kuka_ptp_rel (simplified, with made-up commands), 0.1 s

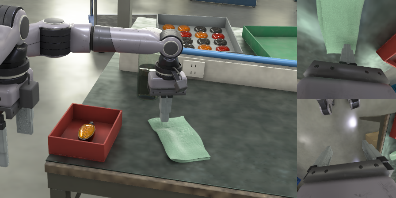R joints 111 3 -81 91 -69 99 -89, 339 37 978, 0 0 -100, 0 100 0, 94. L joints 86 49 -85 39 86 -89 99, 541 532 794, 0 0 -100, -95 -32 0, 0. Torso joints 243. Camera 668 -635 1441, -13 88 -45, 98 18 6

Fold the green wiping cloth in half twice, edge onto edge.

L: PTP_REL {A1 0.25, A2 -0.69, A3 0.19, A4 -1.55, A5 -0.22, A6 -0.25, A7 -4.71}
L: GRIP(15.1)
